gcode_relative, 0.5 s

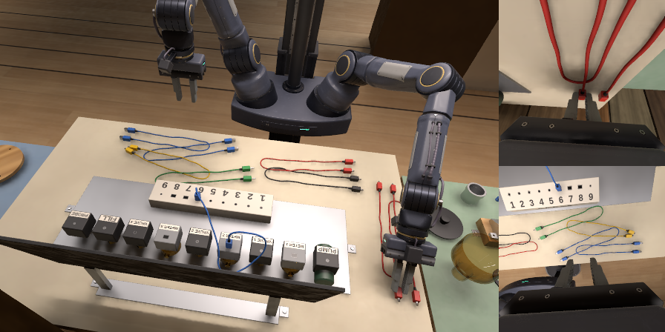R 412 -299 253, 0 0 -100, 0 -100 0, 31. L 759 304 21, 70 -5 -71, 7 100 0, 13. Base. Camera 1106 -40 797, -65 -7 -75, -14 99 3

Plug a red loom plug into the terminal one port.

T2 G91 G1 X-10.7 Y3.6 Z33.7 A0.0 B5.9 C11.9 S0.0
